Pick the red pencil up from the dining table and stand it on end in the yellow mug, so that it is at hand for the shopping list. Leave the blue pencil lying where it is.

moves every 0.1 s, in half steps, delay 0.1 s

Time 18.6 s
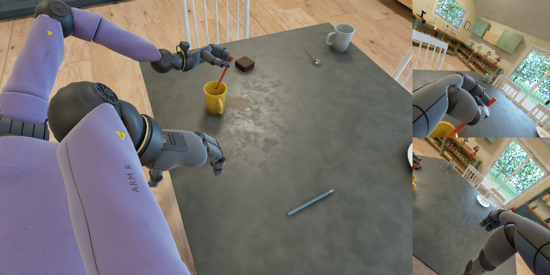C551 R490601312500600499595500530083t517489604i526592607m507592607e493565234 L512642444591531473472500404004t517471606i526451607m507451607e404592419

L492560499
L494556499
L494546497
L494534497
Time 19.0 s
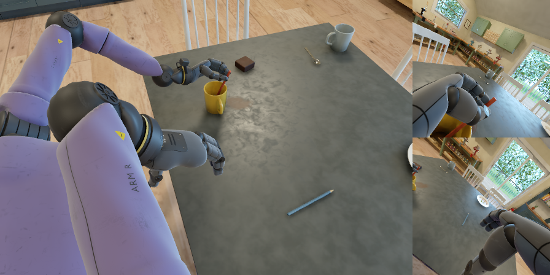C551 R489601312500600499595500530083t517489604i526592607m507592607e493565234 L510656444591531473471500404004t517471606i526451607m507451607e406601421

L494520497
L496512498
hold
Li500502499m500501499
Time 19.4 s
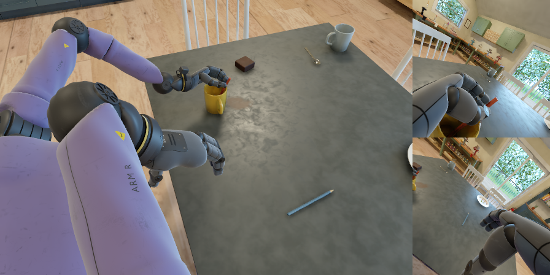C551 R489601312500600499595500530083t517489604i526592607m507592607e493565234 L510662444591531473471500404002t517469605i526451607m507451607e407604422

Lt500499500m500501500
L498496498t500496500i500504500m500504500
L498496498
hold
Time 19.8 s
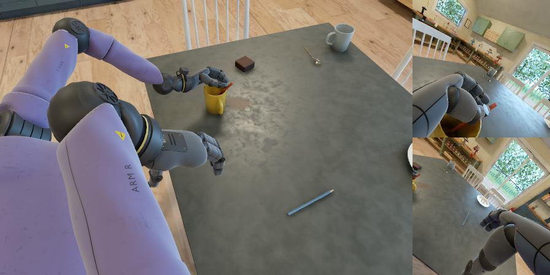C551 R489601312500600499595500530083t517489604i526592607m507592607e493565234 L510662444591531473471500404000t517468605i526453606m507453606e408604422

Lt500498500
Lt500501500i500497500m500497500
Lt500505500i500493500m500493500
Lt500508500i500491500m500491500
hold
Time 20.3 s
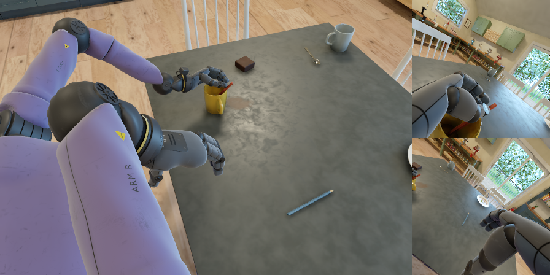C551 R489601312500600499595500530083t517489604i526592607m507592607e493565234 L510662444591531473471500404002t517468606i526451607m507451607e408604422

hold
hold
hold
L496494498t500508500i500492500m500492500
L492490499t500516500i500484500m500484500
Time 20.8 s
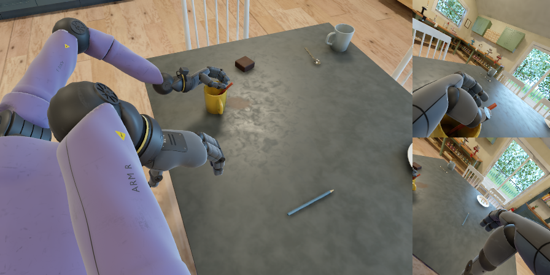C551 R489601312500600499595500530083t517489604i526592607m507592607e493565234 L510662444591531473471500404013t517474606i526446607m507446607e408604421

L482482502
L469470507
L459462510
L457460508e434506499
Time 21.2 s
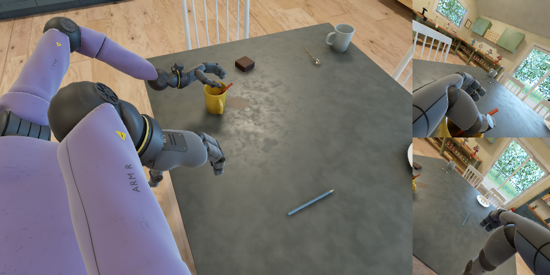C551 R489601312500600499595500530083t517489604i526592607m507592607e493565234 L505658446591531473471500404042t517488606i526430607m507430607e402604422

L459460506e440504496
L461462506e454490493
L461462506e467474491
L457456508e471460487
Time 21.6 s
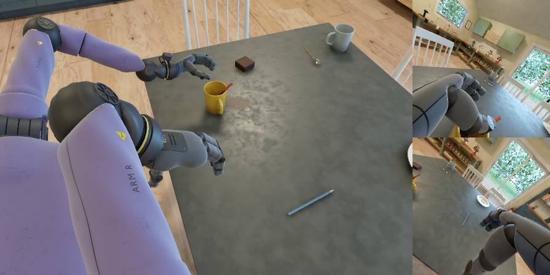C551 R490601312500600499595500530083t517489604i526592607m507592607e493565234 L497651448591531473472500404044t517489606i526430607m507430607e389603422

L457462508e475466487
L469472505e479478490
L482484502e488492495
Le496502500
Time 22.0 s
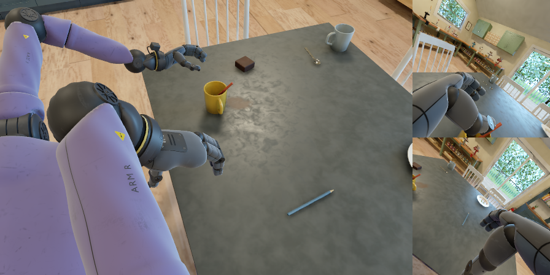C551 R489601312500600499595500530083t517489604i526592607m507592607e493565233 L489645450591531473472500404044t517489606i526430607m507430607e383596419

hold
hold
hold
hold
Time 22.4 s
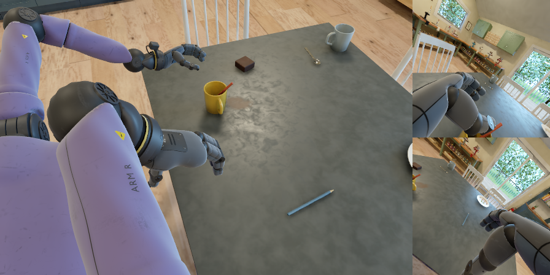C551 R489601312500600499595500530083t517489604i526592607m507592607e493565234 L489645450591531473472500404044t517489606i526430607m507430607e382595419

hold
hold
hold
hold
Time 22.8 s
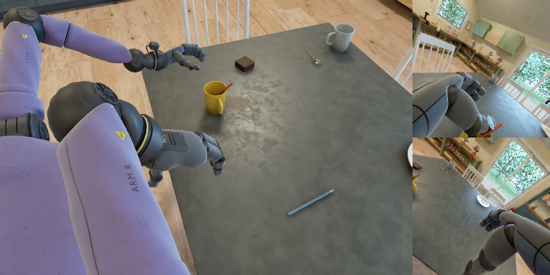C551 R489601312500600499595500530083t517489604i526592607m507592607e493565234 L489645450591531473472500404044t517489606i526430607m507430607e382596419

done
